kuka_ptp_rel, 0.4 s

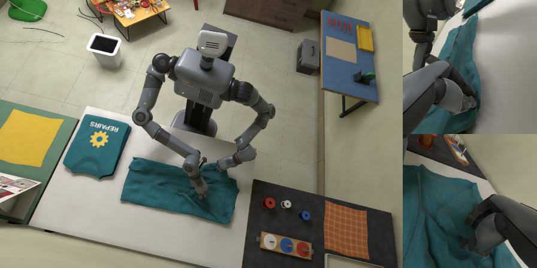R joints 65 15 -79 84 38 -46 43, 543 220 37, 6 9 -99, 61 79 11, 28, tips 17 25 124, 26 69 124, 6 69 124, -15 70 121. L joints -25 42 10 142 64 -77 -27, 373 277 56, 1 1 -100, -64 77 0, 0, tips 15 -39 124, 24 -50 125, 6 -49 125, -13 -47 121. Torso joints 623. Base. Camera 781 128 1324, -40 -2 -92, -35 93 13

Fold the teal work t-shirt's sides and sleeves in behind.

R: PTP_REL {A1 -0.54, A2 -0.43, A3 -0.19, A4 -0.65, A5 -0.92, A6 0.16, A7 0.59}
R: GRIP(28.1)
